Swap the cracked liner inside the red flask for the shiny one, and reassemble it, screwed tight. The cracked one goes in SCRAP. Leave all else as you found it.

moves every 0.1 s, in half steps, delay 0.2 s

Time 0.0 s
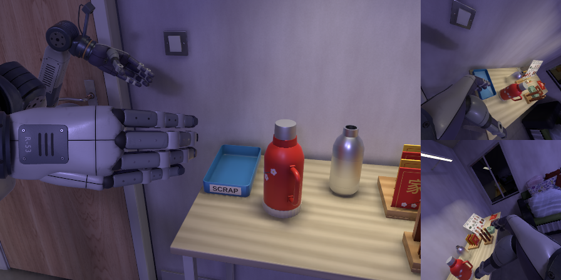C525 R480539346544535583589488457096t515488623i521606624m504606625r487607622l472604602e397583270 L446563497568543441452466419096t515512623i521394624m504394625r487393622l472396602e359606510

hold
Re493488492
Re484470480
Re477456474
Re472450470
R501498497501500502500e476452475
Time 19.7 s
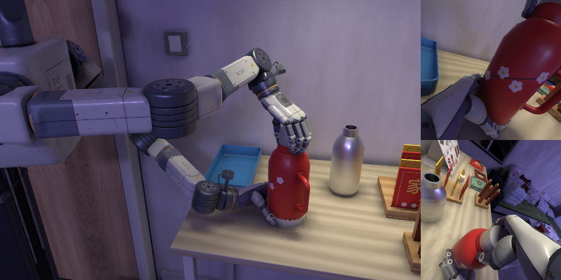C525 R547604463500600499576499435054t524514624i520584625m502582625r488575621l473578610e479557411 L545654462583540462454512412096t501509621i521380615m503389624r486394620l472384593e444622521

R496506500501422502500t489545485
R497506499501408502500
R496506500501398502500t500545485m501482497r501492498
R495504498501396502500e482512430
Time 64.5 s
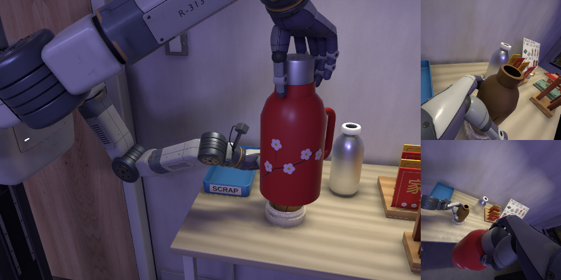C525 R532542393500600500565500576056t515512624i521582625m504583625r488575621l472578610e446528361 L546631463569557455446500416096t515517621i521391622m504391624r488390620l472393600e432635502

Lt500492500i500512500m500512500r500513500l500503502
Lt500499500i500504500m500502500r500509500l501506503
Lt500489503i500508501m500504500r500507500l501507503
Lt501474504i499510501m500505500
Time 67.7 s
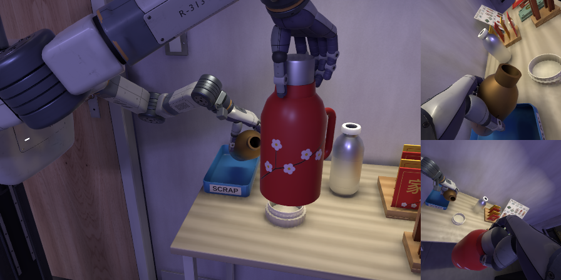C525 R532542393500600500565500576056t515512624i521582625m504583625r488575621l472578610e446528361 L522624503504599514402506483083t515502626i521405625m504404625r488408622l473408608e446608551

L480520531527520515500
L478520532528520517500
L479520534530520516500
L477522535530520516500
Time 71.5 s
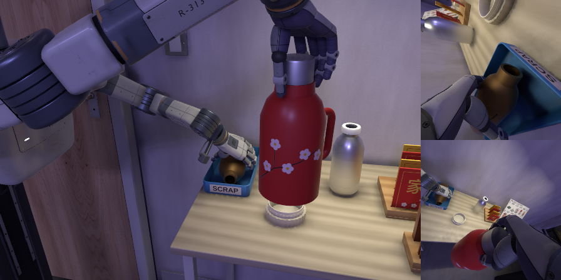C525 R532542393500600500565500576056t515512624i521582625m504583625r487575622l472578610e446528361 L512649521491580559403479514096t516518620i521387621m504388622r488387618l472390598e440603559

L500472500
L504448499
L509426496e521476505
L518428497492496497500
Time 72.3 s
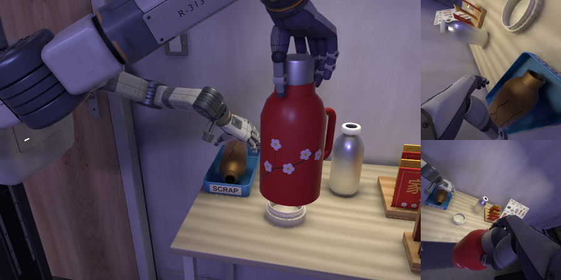C525 R532542393500600500565500576056t515512624i521582625m503583625r487575621l472578610e446528361 L516633519492585552402484511096t515518620i521388621m504388622r488387618l472390598e444598560

L549484494469480486500
L549484494471480485500
L549484494470480484500
L547484493470482484500
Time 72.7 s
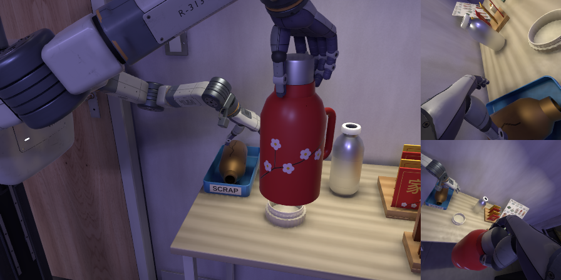C525 R532542393500600500565500576056t515512624i521582625m503583625r487575621l472578610e446528361 L526629518495595531400496499096t515518620i521388621m504388622r488387618l472390598e444600558

L547484493470482484500
L547484493468480484500
L547486495468480484500
L547486495471480485500
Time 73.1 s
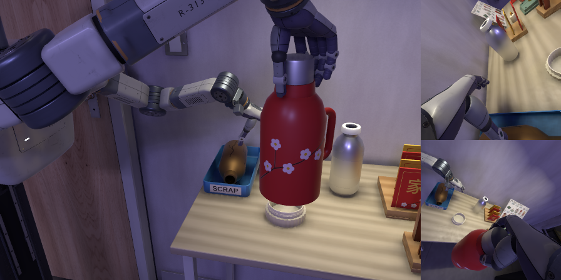C525 R532542393500600500565500576056t515512624i521582625m503583625r487575621l472578610e446528361 L536626515503599511401505485096t515518620i521388621m504388622r488387618l472390598e446603555

L547486493471480485500
L547486493470482484500
L547486493470482484500
Rt502545486m501486497 L545486494470480484500
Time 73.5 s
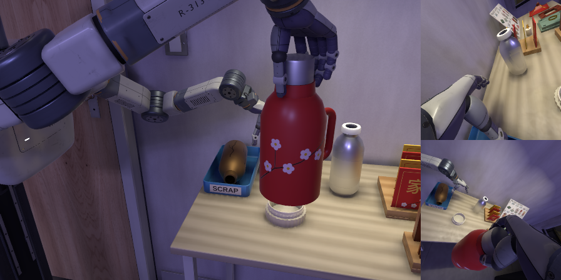C525 R532542393500600500565500576056t515512624i521582625m503583625r487575621l472578610e446528361 L546623513514599490405510469096t515518620i521388621m504388622r488387618l472390598e448606550

L547486493470480484500
L547488493470480484500
L546488491470480484500e513512472
L546488491468480484500
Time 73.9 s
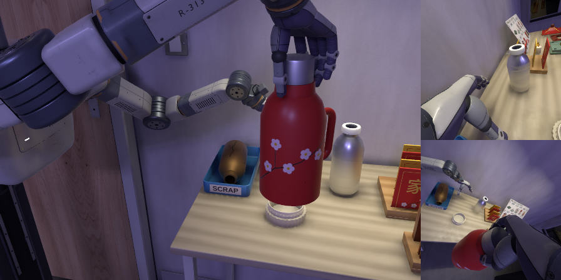C525 R532542393500600500565500576056t515512624i521582625m504583625r487575621l472578610e446528361 L557620511527592472412512455096t515518620i521388621m504388622r488387618l472390598e449610544

L546488491469482486500
L547488493471480485500
L546488491470480484500
L544488492470480484500
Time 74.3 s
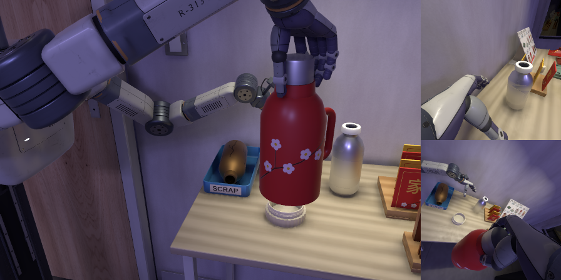C525 R532542393500600500565500576056t515512624i521582625m504583625r487575621l472578610e446528361 L567618509541581458420509441096t515518620i521388621m504388622r488387618l472390598e452613538

L545488489470480484500
L541488491473482485500
L535492491476484488500
L524494495484490491500
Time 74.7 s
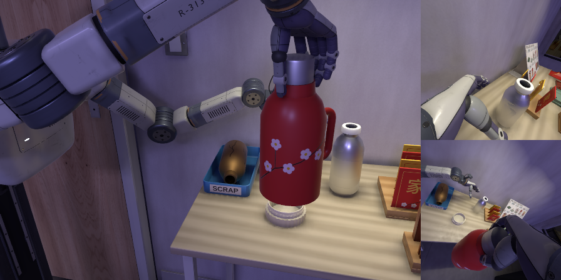C525 R532542393500600500565500576056t515512624i521582625m504583625r487575621l472578610e446528361 L577614507556566449430504429096t515518620i521388621m504388622r488387618l472390598e455615529

L512496498492494497500
L504498500
hold
L500500500500500500500
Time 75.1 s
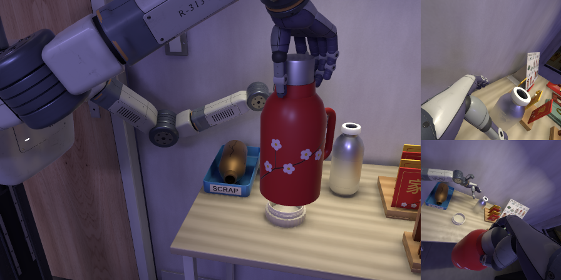C525 R532542393500600500565500576056t515512624i521582625m504583625r487575621l472578610e446528361 L581613506562558447435500424096t515518620i521388621m504388622r488387618l472390598e457616523

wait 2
L508514493
L519530482499500498500
L536546465
L546550457
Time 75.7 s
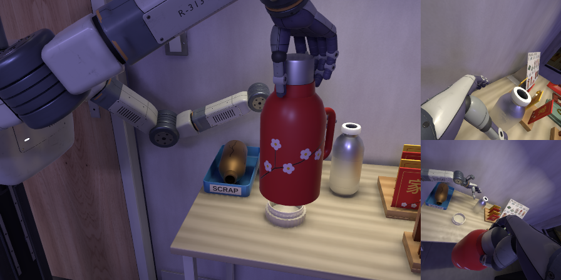C525 R532542394500600500565500576056t515512624i521582625m504583625r487575621l472578610e446528361 L583615505562558447435500424096t515518620i521388621m504388622r488387618l472390598e458615522

L549546454
L546536457500500500500
L538524464
L529514474
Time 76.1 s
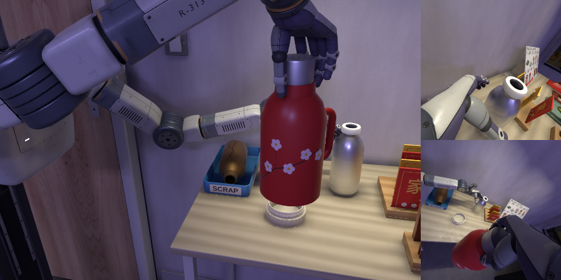C525 R532542393500600500565500576056t515512624i521582625m504583625r487575621l472578610e446528361 L591624498562557446435500424096t515518620i521388621m504388622r488387618l472390598e463613514

L515506488
L505502496
hold
hold
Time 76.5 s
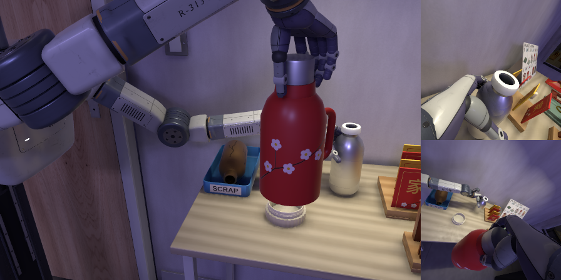C525 R532542393500600500565500576056t515512624i521582625m504583625r487575621l472578610e446528361 L597627492562557446435500424096t515518620i521388621m504388622r488387618l472390598e468608507

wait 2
Lt500489505i500512505m500512504r500512503l501510507
Lt500488504m500512503
Lt500489503i500512503m500511502r500510502l500510506
Lt500492501i500509501m500513500r500512501l500507504
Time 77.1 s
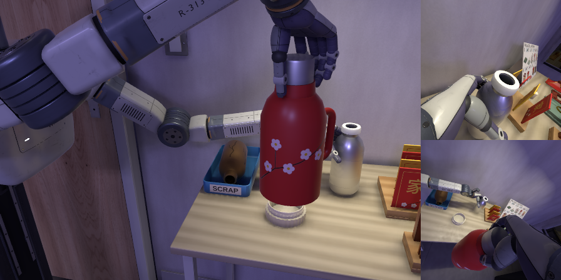C525 R532542393500600500565500576056t515512624i521582625m504583625r487575621l472578610e446528361 L597627492562557446435500424096t515517621i521390622m504390623r488390619l472392599e468608507

Lt500497501i500511500m500511501r500512500l500508504
Li501500500m500506500r500506500l500502501
Lt500505499i500501500m500501500r500503500l500504502
Lt500490501i500504501m500502500
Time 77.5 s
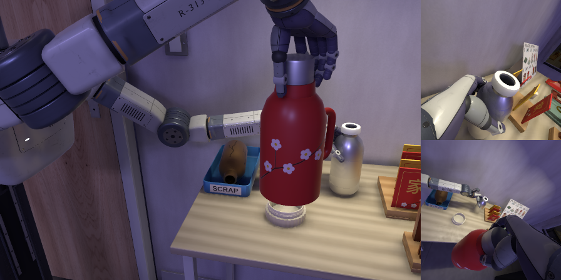C525 R532542393500600500565500576056t515512624i521582625m504583625r487575621l472578610e446528361 L597627492562557446435500424085t515505624i521405625m504405625r488407622l472404607e468608507

Lt500479502i499514501m500505500
Lt501477502i500514501m500508500
L500490500t501477502i500520499m501515499r500505500l500502501
L500472500t501473503l500507501
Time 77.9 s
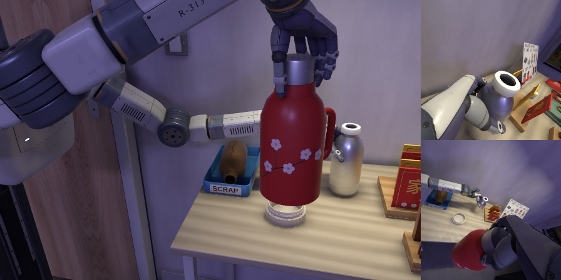C525 R532542393500600500565500576056t515512624i521582625m504583625r487575621l472578610e446528361 L597627492562557446435500424084t515505624i521407626m504406625r488409622l472408608e468608507

L498450501t501472503r500505500l501506501
L496434500t501469503i499515499m500511499r500504500l500504500
L485432493t501470503l500499499e500498511
L473434485500498500500e493508509
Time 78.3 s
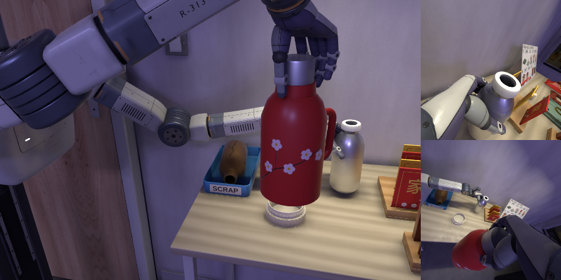C525 R532542393500600500565500576056t515512624i521582625m504583625r487575621l472578610e446528361 L597624492562557446435500424082t515506624i521410625m504409625r488411622l472413610e468608508

L451456472500496500500i500518500m501513499l499497498
L429474459500496500500
L412490448500494500500
L407496446500494500500
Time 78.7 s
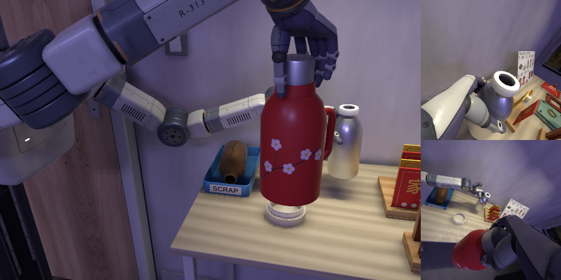C525 R532542394500600500565500576056t515512624i521582625m504583625r487575621l472578610e446528361 L592611489563557448436500423082t515505625i521408625m503408625r487410622l474418611e467610509

L404500445500494500500
L405502446500494500500e446544493
L407504446498494501500e451536506
L409504447500494500500e456530504
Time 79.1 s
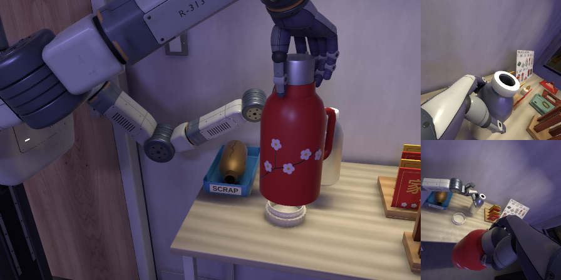C525 R532542393500600500565500576056t515512624i521582625m504583625r487575621l472578610e446528361 L574610479565557451440500420082t515505625i521408625m503408625r487410622l473418611e456621505

L418502452500494500500e465522509
L429502459500496500500e472516506
L443502468500496500500e477514500
L456502474e484510498
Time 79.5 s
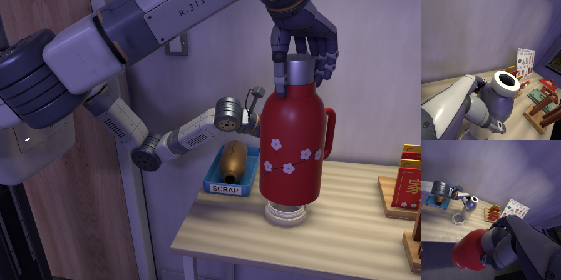C525 R532542394500600500565500576056t515512624i521582625m504583625r487575621l472578610e446528361 L557610470568557453443500418082t515505625i521408625m503408625r487410622l473418611e447628505

L475500484e494504507
L489500494500500500500e501500508
hold
L498498501
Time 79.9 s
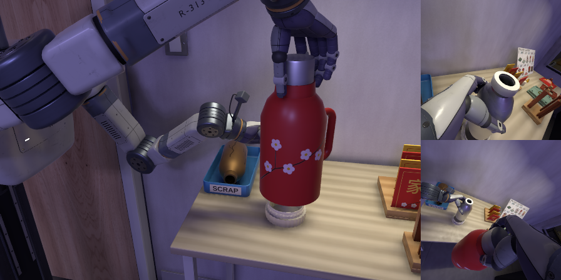C525 R532542393500600500565500576056t515512624i521582625m504583625r487575621l472578610e446528361 L546611463569557455445500416082t515505625i521408625m503408625r487410622l473418611e444630506

hold
Rt501546485 L498500501t499471503l499497498
L500510500
L499522498
L497528499
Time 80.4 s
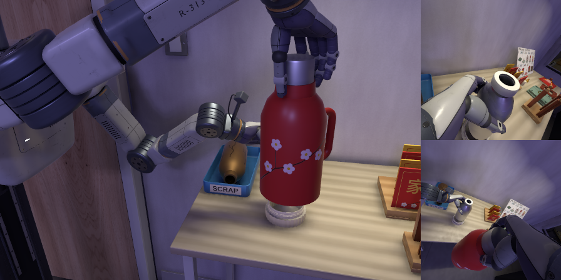C525 R532542393500600500565500576056t515512624i521582625m504583625r487575621l472578610e446528361 L546611463569557455445500416083t515506625i521408625m503408625r487410622l473418611e444630506

L497528499
Rt503545486m501486497 L498526501
L498526501
L498526501
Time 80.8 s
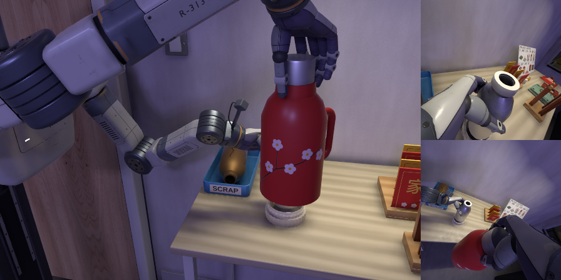C525 R532542393500600500565500576056t513512624i521582625m504583625r487575621l472578610e446528361 L546616463569557455445500416083t515506625i521408625m503407626r487410622l473418611e441631507

L500526500e491502505
L500524500t501472503i499519500r501505500l499496498e494502507
L498522501e493502505
L497514499e496502501
